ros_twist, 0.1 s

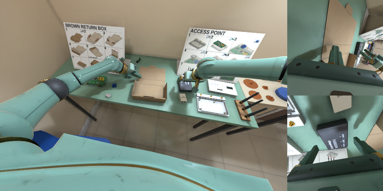R 599 -187 875, 41 5 -91, -14 99 -1, 110. L 606 136 856, 33 -66 -67, 0 -71 70, 0. Base. Camera 138 14 1353, 53 10 -84, 19 -98 0

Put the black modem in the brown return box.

right_twist: {linear: {x: 0.045, y: 0.008, z: -0.115}, angular: {x: 0.00, y: 0.00, z: -0.09}}
right_gripper: {position: 0.110}
left_twist: {linear: {x: 0.000, y: 0.000, z: 0.000}, angular: {x: 0.00, y: 0.00, z: 0.00}}
left_gripper: {position: 0.000}
cmd_vel: {linear: {x: 0.000, y: 0.000}, angular: {z: 0.00}}
